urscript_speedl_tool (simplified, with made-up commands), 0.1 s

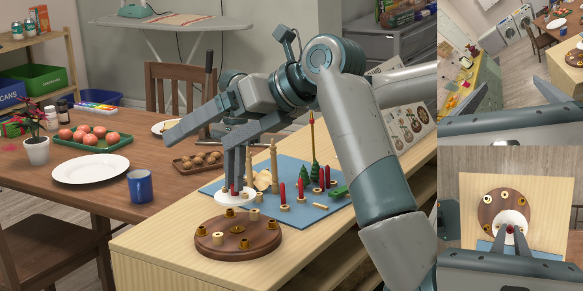R -23 740 1707, -10 99 -10, -72 0 69, 20. L -60 385 1077, -76 52 40, 61 36 70, 128. Base. Camera 876, -3 35 94, 100 9 0

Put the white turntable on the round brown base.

right: speedl(in_tool([0.045, -0.054, 0.110, 0.08, -0.04, -0.17]), a=5)
right: rq_move(255)
left: speedl(in_tool([0.000, 0.000, 0.000, 0.00, 0.00, 0.00]), a=5)
left: rq_move(0)
set_base([0.000, 0.000, 0.00])
